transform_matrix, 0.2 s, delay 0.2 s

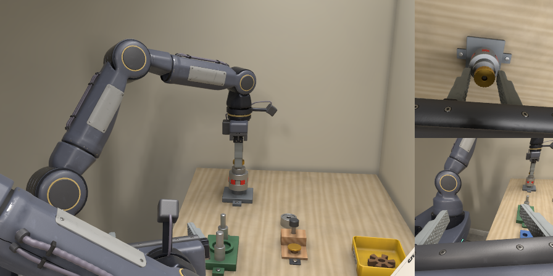R 353 -61 203, -38 92 -12, 92 39 2, 110. L 416 572 111, 0 0 -100, 8 -100 0, 40. Base. Camera 550 -707 560, -16 94 -29, 99 17 0
right matrix: -0.064 0.921 -0.385 0.353 0.101 0.390 0.915 -0.061 0.993 0.020 -0.118 0.203; gripper: 0.110
left matrix: 0.997 0.078 0.003 0.416 0.078 -0.997 -0.001 0.572 0.003 0.001 -1.000 0.111; gripper: 0.040
base: 0.000 0.000 0.000

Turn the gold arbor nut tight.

right matrix: -0.065 0.921 -0.385 0.353 0.101 0.390 0.915 -0.061 0.993 0.021 -0.118 0.204
left matrix: 0.989 0.145 0.000 0.416 0.145 -0.989 -0.001 0.573 0.000 0.002 -1.000 0.111; gripper: 0.000
